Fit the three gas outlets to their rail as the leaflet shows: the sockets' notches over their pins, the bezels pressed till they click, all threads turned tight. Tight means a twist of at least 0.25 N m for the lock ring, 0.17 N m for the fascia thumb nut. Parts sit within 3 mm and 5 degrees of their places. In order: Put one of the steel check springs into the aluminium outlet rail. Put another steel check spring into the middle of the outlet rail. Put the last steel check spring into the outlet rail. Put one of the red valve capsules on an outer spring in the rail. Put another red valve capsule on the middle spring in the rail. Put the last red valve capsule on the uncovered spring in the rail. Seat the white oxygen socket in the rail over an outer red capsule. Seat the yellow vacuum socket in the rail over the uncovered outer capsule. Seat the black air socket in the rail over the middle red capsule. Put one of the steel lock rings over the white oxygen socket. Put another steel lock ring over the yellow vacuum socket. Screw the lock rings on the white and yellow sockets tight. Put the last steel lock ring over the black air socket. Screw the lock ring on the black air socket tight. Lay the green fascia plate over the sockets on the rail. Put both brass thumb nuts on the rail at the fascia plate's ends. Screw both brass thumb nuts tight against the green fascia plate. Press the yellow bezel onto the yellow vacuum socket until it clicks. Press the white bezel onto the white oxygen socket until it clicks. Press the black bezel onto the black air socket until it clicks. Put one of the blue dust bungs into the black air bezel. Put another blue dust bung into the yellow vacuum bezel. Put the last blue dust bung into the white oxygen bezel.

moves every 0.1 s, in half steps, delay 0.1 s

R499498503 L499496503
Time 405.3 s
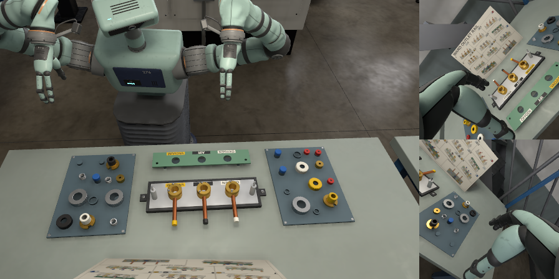C549 R399626405500600500497500400081t513490603i518589604m503590605e334610453 L514625411500600500503500600081t513510603i518411604m503410605e559628472

B502503501
B506512503
B512524507
B518534510
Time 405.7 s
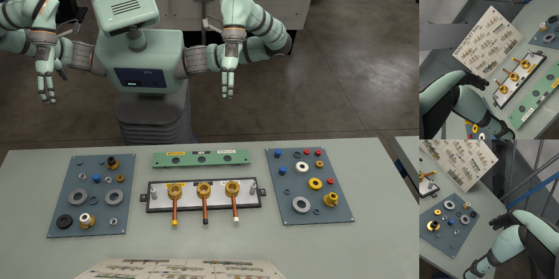C549 R401626404501600500498500400081t513490603i518589604m503590605e336610451 L516625411501600500502500600081t513510603i518411604m503410605e562628471

B522543512
B525550514
B528554516
R499494505 B528555516
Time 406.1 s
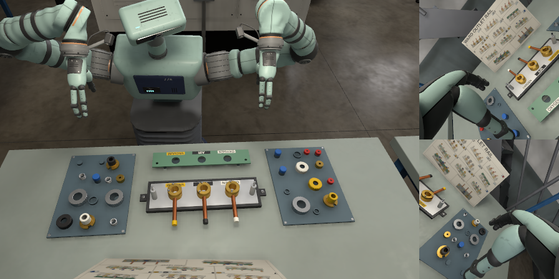C549 R428627391500600500502500400081t513490603i518589604m503590605e357610438 L542626403500600500498500600081t513510603i518411604m503410605e581628466

B527554515
B525549514
B522542513
B517533510
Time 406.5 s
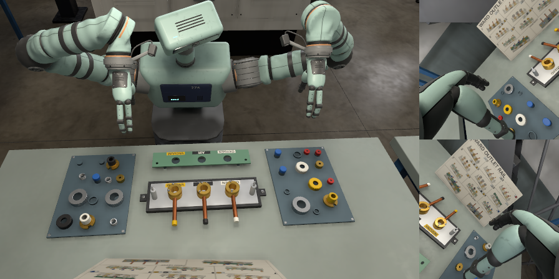C549 R459626378499600500507500400081t513490603i518589604m503590605e389610419 L573626395499600500493500600081t513510603i518411604m503410605e611628460

B511522506
B505510503
hold
hold
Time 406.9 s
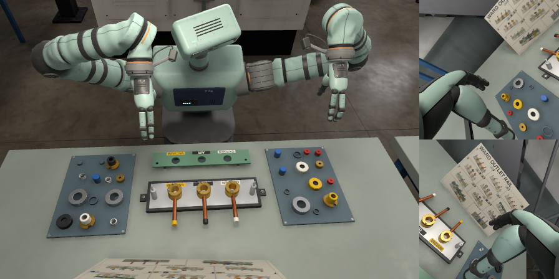C549 R466626375500600500508500400081t513490603i518589604m503590605e396610416 L579625394500600500492500600081t513510603i518411604m503410605e618627458

hold
hold
L504500500
hold
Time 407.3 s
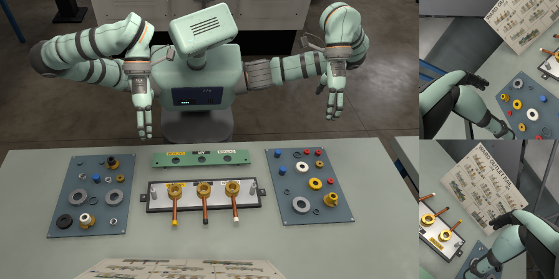C549 R466626375500600500508500400081t513490603i518589604m503590605e396610416 L580626394500600500492500600081t513510603i518411604m503410605e618628459

hold
hold
R498488504e501492502 L499488505e499492498
R500472507e502472511 L500472507e498478501
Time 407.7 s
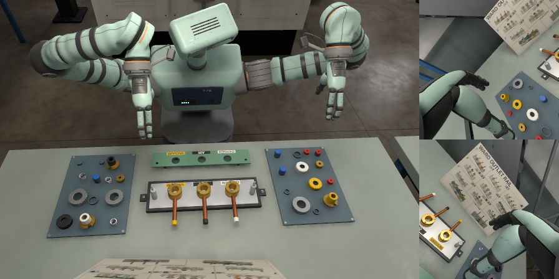C549 R466626375500600500508500400081t513490603i518589604m503590605e396610416 L579625394500600500492500600081t513510603i518411604m503410605e618628459

R499454510497500499500e501454518 L499454510497500499500e499460505
R497444511e502446520 L497444511e497448507
R497444507e504444519 L495442508e495446503
R498452501e505450516 L497450502e495448503
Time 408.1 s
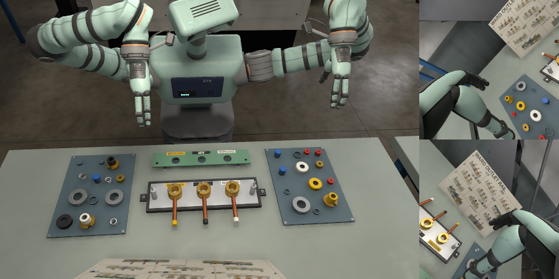C549 R466616377500600499508499400081t513490603i518589604m503590605e396600420 L579615396500600499492501600081t513510603i518411604m503410605e618620460

R498460497e504456511 L498460497e497454507
R498464497e503458510 L498462497e498458504
R499462498e503456510 L499460498e498458504
R498462501500500500500e503456510 L500462500500500500500e499456505
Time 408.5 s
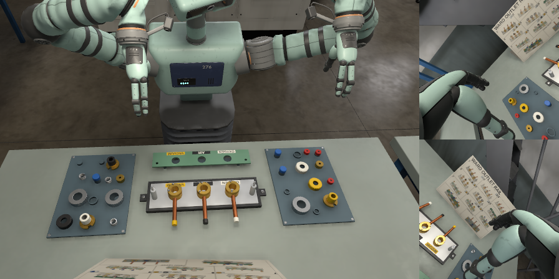C549 R466607376500600500508500400081t513490603i518589604m503590605e397590423 L579606395500600499492501600081t513510603i518411604m503410605e617609461

R497466499e502458508 L497468499e499458505
R498480497e500468504 L498480497e500466504
R500496496502500499500 L498494497502500499500
hold
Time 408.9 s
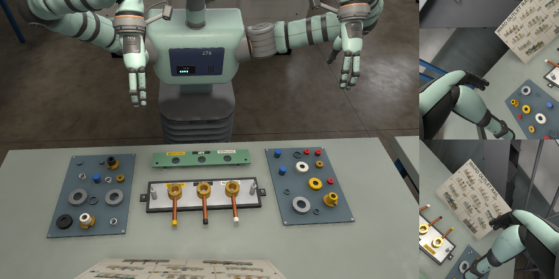C549 R466601376500600500508500400081t513490603i518589604m503590605e397580426 L579601394500600500492500600081t513510603i518411604m503410605e617600463

R497500499500500500500 L499498498
L498494501498500501500
hold
hold
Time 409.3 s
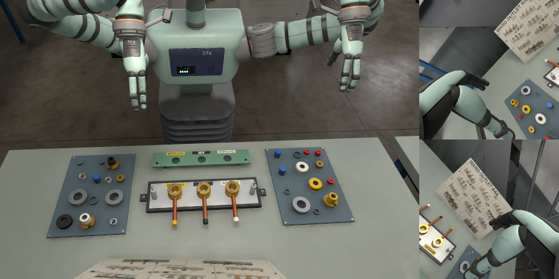C549 R466602375500600501508501400081t513490603i518589604m503590605e397580425 L579601393500600500492500600081t513510603i518411604m503410605e617600463

R501496506501500497500 L499494505
R506502506505500492500
R511508507510500485500e496506498
R517512513514500477500e490510499 L498496501
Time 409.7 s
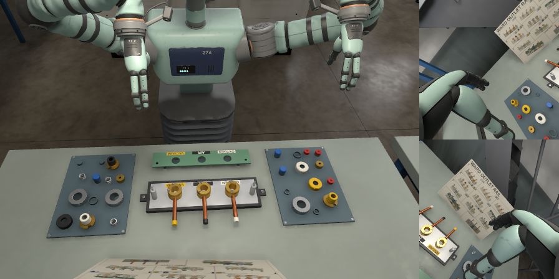C549 R468603376506600504508504400081t513490603i518589604m503590605e397581425 L579601394500600500492500600081t513510603i518411604m503410605e617600463

R524512520519502470500e488514496
R530512526526504461500e485518495
R536508532530506454500e484520496
R541502536538508447500e481524495
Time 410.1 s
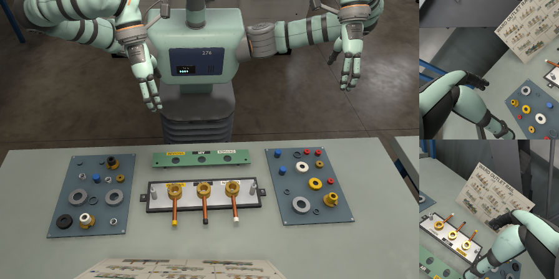C549 R474606381529594519508517402081t513490603i518589604m503590605e395583425 L579601394500600500492500600081t513510603i518411604m503410605e617600463

R543492537548512440500e478528495
R543478540557518435500e476530496
R539462537565524430500e473532498
R533446531574528425500e471534501
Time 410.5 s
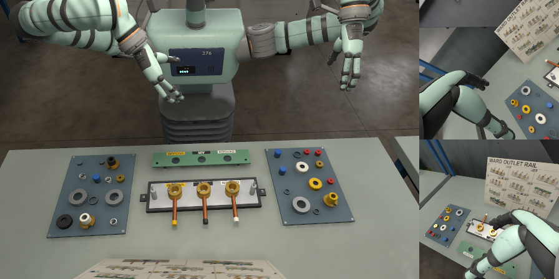C549 R487601390573552545514553416081t513490603i518589604m503590605e389590424 L579601394500600500492500600081t513510603i518411604m503410605e617600463

R522432517584532423500e470534504
R507420500596536423500e471534506
R489414478605538422500e469538507
R470418455614538422500e468538510
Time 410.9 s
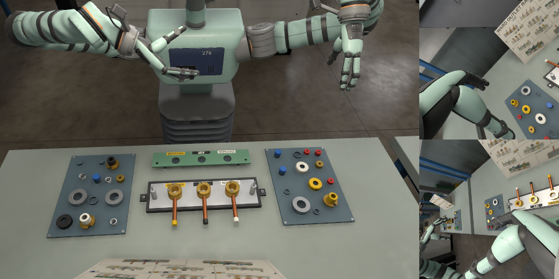C549 R490582390592473529537584461081t513490603i518589604m503590605e382597426 L579601394500600500492500600081t513510603i518411604m503410605e617600463

R451430434622538424500
R433452417628538425500
R417480405632536425500
R409510403633536426500
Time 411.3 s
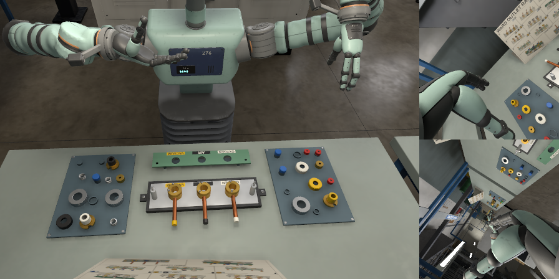C549 R478571373566434465573566514081t513490603i518589604m503590605e377602429 L579601394500600500492500600081t513510603i518411604m503410605e617600463

R404540406634534428500
R405570420631534430500
R409594438627534432500e478520525
R418612461622536435500e481518523
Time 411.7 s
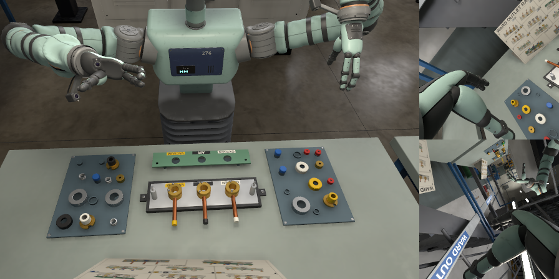C549 R454587350519491402597485520081t513490603i518589604m503590605e370608436 L579601394500600500492500600081t513510603i518411604m503410605e617600463

R427622483616536441500e482514525
R432624504610538450500e484512524
R438626521600538461500e487508522
R442622535591536473500e491504520
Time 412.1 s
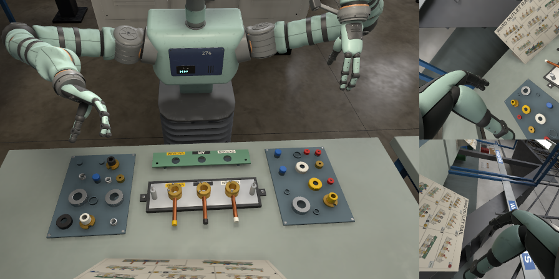C549 R440614349504557418584454472081t513490603i518589604m503590605e367611440 L579601394500600500492500600081t513510603i518411604m503410605e617600463

R444610546583534483500e491504520
R450598553574530488500
R460580557566526493500
R466562556555520495500
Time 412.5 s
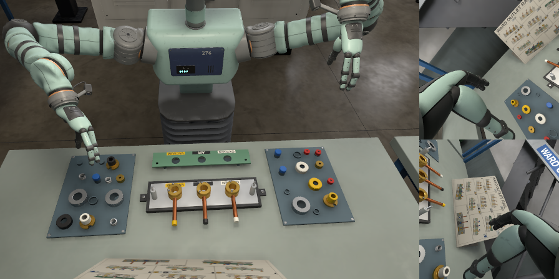C549 R427641362499595470565478427081t513490603i518589604m503590605e364611447 L579601394500600500492500600081t513510603i518411604m503410605e617600463

R474546551545516496500
R481532542536512497500
R488522531525508499500
R493512519516504500500
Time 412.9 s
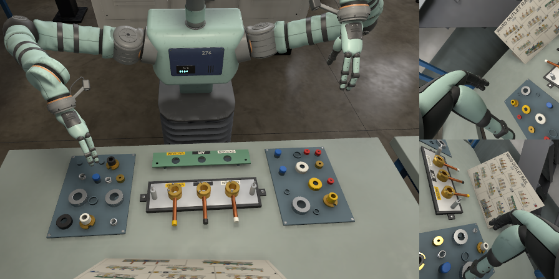C549 R423649371500600495558496418081t513490603i518589604m503590605e363610449 L579601394500600500492500600081t513510603i518411604m503410605e617600463

hold
hold
hold
hold
R500496504
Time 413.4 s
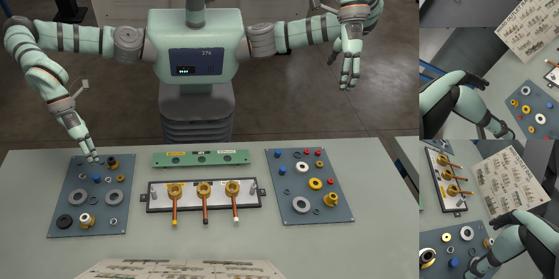C549 R422651373500600500557500418081t513490603i518589604m503590605e363610449 L579601394500600500492500600081t513510603i518411604m503410605e617600463

R500494504
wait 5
Li501500500m501500500
Li502500500
Lm502500500
hold
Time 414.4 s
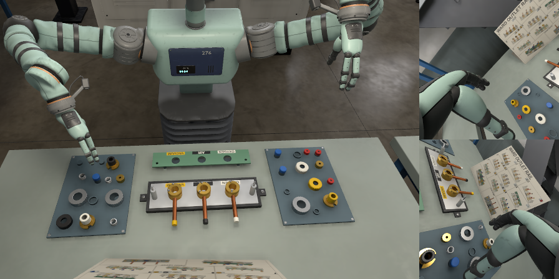C549 R422650373500600500557500418081t513490603i518589604m503590605e363610449 L579601394500600500492500600081t513510603i520411604m505410605e617600463

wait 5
Ri501500500m501500500
Ri502500500
Rm502500500
hold
hold
hold
hold
R506502491t500504501i500493501m500495500 L500510504t500496501i500507501m500504500
R513508476500498500500t500509501i500487501m500490500 L504528507t500491501i500513501m500510500
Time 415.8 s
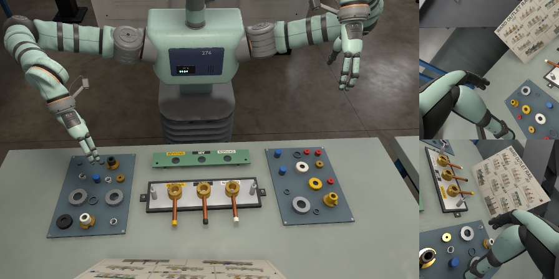C549 R422650373500600500557500418081t513490603i520589604m505590605e363610449 L579601394500600500492500600081t513510603i520411604m505410605e617600463

R523518453500496500500t500511501i500486501m500488500 L509556511t500489501i500514501m500512500
R531526432498496501500t500513500i500488500m500488500 L511580514t500487500i500512500m500512500
R537532422498496501500t500511500i500489500m500488500 L512594516t500489500i500511500m500512500
R539534418500494500500t500512500i500489500m500488500 L512598516t500488500i500511500m500512500
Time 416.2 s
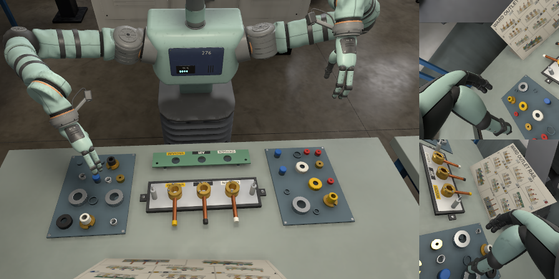C549 R427655363500600500559500419063t513501605i520574606m505578605e367615438 L580613396500600500492500600063t513499605i520426606m505422605e619604471

R540536415498494501500t500513500i500490500m500488500 L513600518t500487500i500510500m500512500
R539540418497494499500t500505500i500495500m500495500 L513598518t500495500i500505500m500505500
R531552435497494499500t500504500i500497500m500495500 L511598519t500496500i500503500m500505500
R520564455497496502500t500503500m500497500 L511600519t500497500m500503500
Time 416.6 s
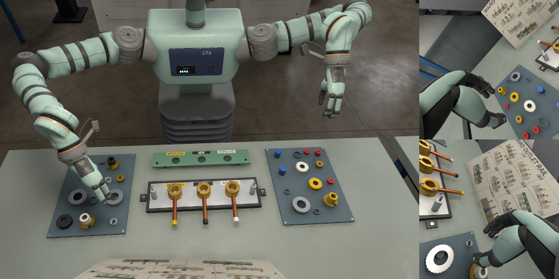C549 R437665342500600502563501422037t513514605i520563606m505565605e379626418 L584639399500600500492500600038t513486605i520437606m505435605e620605487

R510554478497496502500t500506499i500496499m500496499 L511600519t500494499i500504499m500504499
R502536496t500501500i500499500m500499500 L510598517t500499500i500501500m500502500
R499516503t500504499i500498499m500497499 L508594514t500496499i500502499m500503499
Rt500499500i500502500m500500501 L506586510t500501500i500498500m500500501
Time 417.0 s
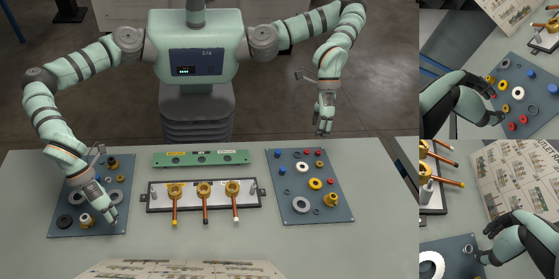C549 R439675338499600501565501424031t513517604i520560605m505562605e382631415 L586662402500600500492500600031t513483604i520440605m505439605e620605490

L504564507m500499500
L499538503500502500500
L498516501
L499502503
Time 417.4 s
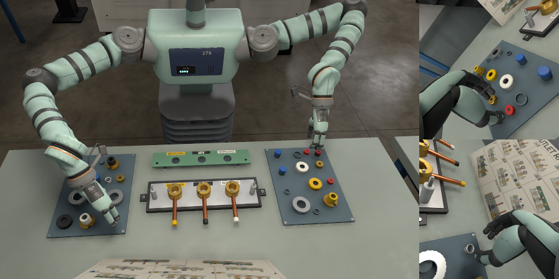C549 R439676338499600500565501424032t513517604i520562605m505561606e382631415 L587674403500600500493500600032t513483604i520438605m505438605e620606488

hold
hold
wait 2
L499496503
L499494503
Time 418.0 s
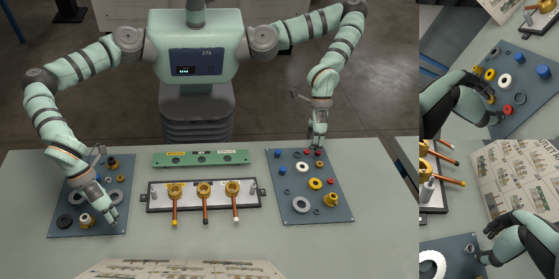C549 R439676338499600500565501424032t513517604i520562605m505561606e382631415 L587675403500600500493500600033t513483604i520438605m505438605e620606488

hold
hold
hold
R498508501
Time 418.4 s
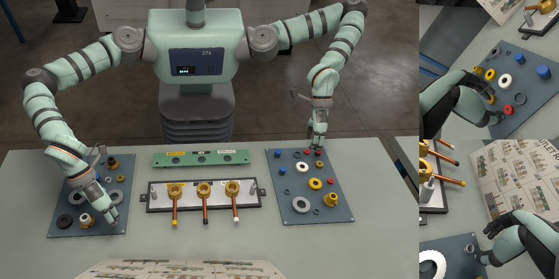C549 R439676338499600500565501424032t513517604i520562605m505561606e382631415 L587674403500600500493500600033t513483604i520438605m505438605e620606488

R498522501499500498500
R499536503
R499544503
R498538501
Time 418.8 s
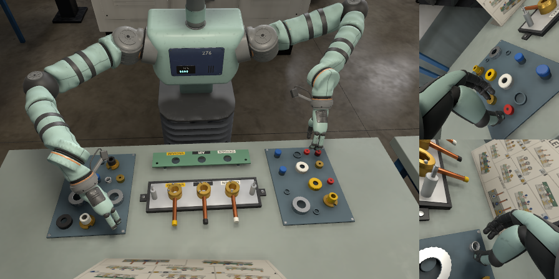C549 R438683338500600500565500424032t513517604i520562605m505561606e382635415 L587674403500600500493500600033t513483604i520438605m505438605e620606488

R501524502
R501510502
hold
hold
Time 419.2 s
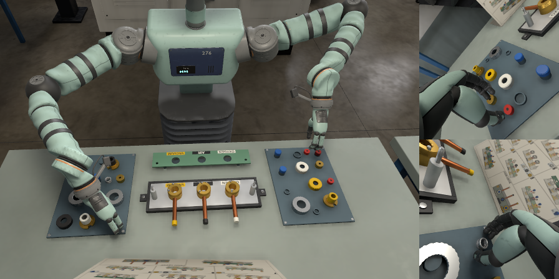C549 R439687337500600500565500424032t513517604i520562605m505561606e382637415 L587674403500600500493500600033t513483604i520438605m505438605e620606488

Rt500502500i500498500m500496499
Rt500504500i500496500m500494499
hold
Rt500504500i500496500m500495500
Rt500503500i500496500m500496500
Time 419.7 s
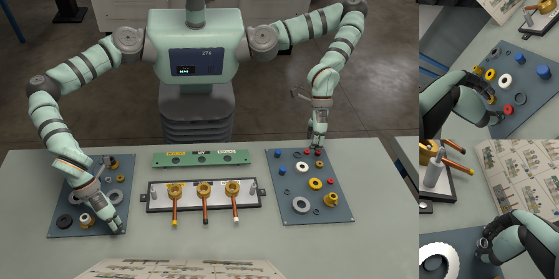C549 R439687337500600500565500424025t513520604i520558605m505556605e382637415 L587674403500600500493500600033t513483604i520438605m505438605e620606488

Rt500503500i500496500m500496500
Rt500503500i500496500m500495500
Rt500504500i500496500m500496500
Ri500496500m500496500
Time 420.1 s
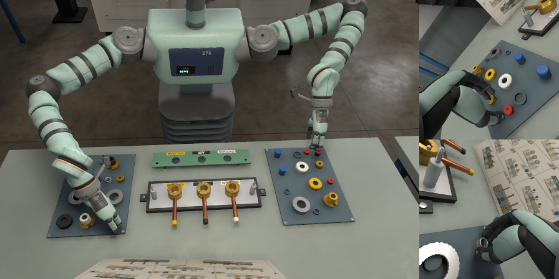C549 R439687337500600500565500424017t513523604i520554605m505551605e382637415 L587674403500600500493500600033t513483604i520438605m505438605e620606488

Rt500499500i500496500m500501500
Ri500496500m500501500
Rt500506499i500499500m500497499
Rt501513497i499497499m500494498
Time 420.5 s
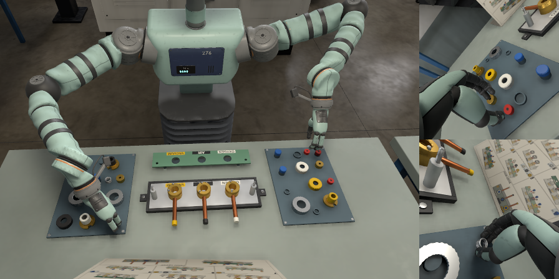C549 R439687337500600500565500424016t513522604i520551605m505551605e382637415 L587674403500600500493500600033t513483604i520438605m505438605e620606488

Rt501512497i500499499
Rt501508498i500497499m500496499
Rt500509498i499496498m499495498
Rt500510497i499494498
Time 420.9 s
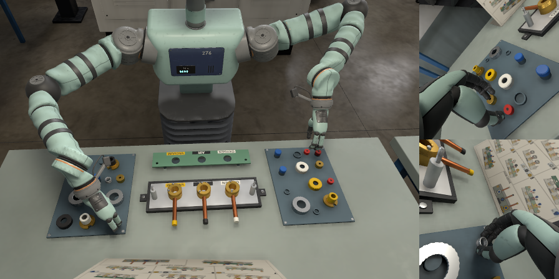C549 R439687337500600500565500424013t513525604i520552605m506550605e382637415 L587674403500600500493500600033t513483604i520438605m505438605e620606488

R499498503m499494497
Rt501512497
Rt501511497
hold
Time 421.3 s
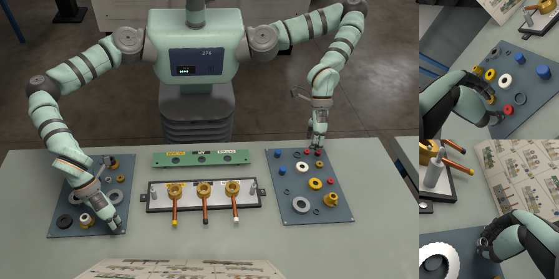C549 R439687338500600500565500424012t513526604i520551605m505549605e382637415 L587674403500600500493500600033t513483604i520438605m505438605e620606488

R499490503502498499500
R499476503502496499500
R501450502500494500500
R502422503498490501500
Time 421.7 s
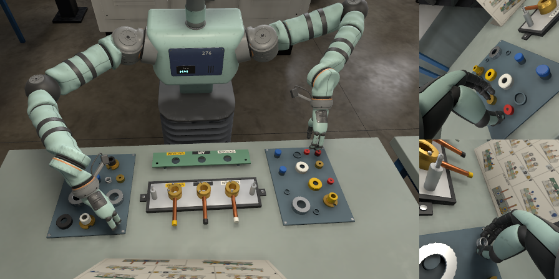C549 R439682337500600501567500426012t513526604i520551605m505549605e382635415 L587674403500600500493500600033t513483604i520438605m505438605e620606488

R520414509500488500500
R547422516500486500500e518464484
R575444523500484500500
R592474528500484500500
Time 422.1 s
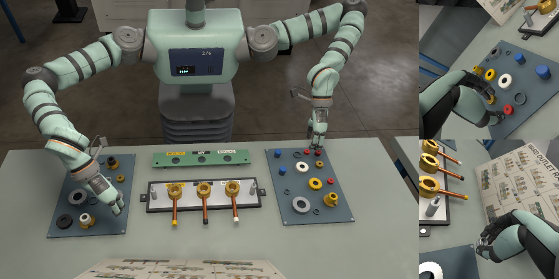C549 R448667340500600500574500433012t513526604i520551605m505549605e385628412 L587674403500600500493500600033t513483604i520438605m505438605e620606488

R601490532499484498500
R600496533500484500500t501512497i499494498m500494498
R600498533502486499500t501513496i499493498m500493498 L499496503
R602498534501486497500t501512497m500494498
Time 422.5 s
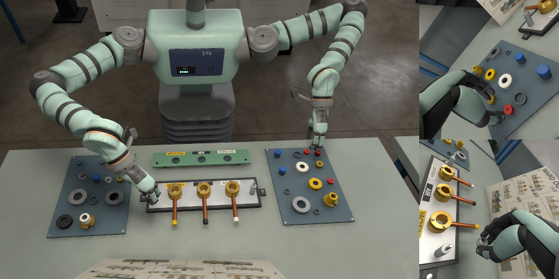C549 R467666346500600500581500441012t513526604i520551605m505549605e391628408 L587674403500600500493500600033t513483604i520438605m505438605e620606488

R601496532499484498500t500511497i499494498
R600496533500484500500
R600498533500484500500
R601496532499484498500
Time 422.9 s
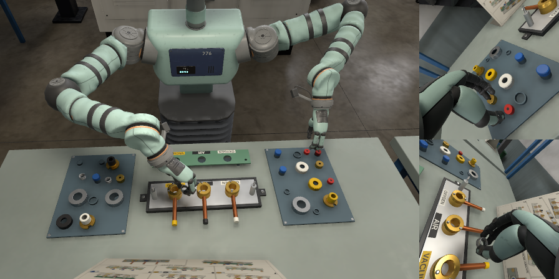C549 R493666354500600501588501452012t513526604i520551605m505549606e408628399 L587674403500600500493500600033t513483604i520438605m505438605e620606488

R600496533499484498500t501512496i498494498e576496479
R600498533499486498500t501514496i498493498m500493497
R591508531499486498500t502515495m500492496
R575528527499486498500t502516495i499492497
